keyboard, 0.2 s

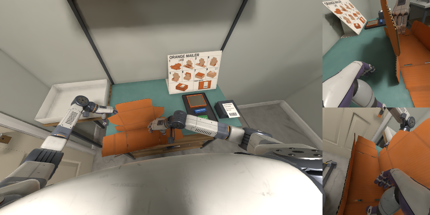R -25 665 236, -4 100 -4, -97 -3 24, 59, tips 15 10 125, 21 85 126, 4 84 125, -12 85 121, -28 87 109. L -332 681 326, 17 93 -34, -86 -3 -51, 96, tips 15 9 124, 21 -103 125, 4 -104 125, -13 -104 122, -28 -103 103. Base. Head -9 57. Camera 1568, 0 84 54, 100 0 0

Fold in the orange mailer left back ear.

R> a17 r2 s4 i1 q8 l1
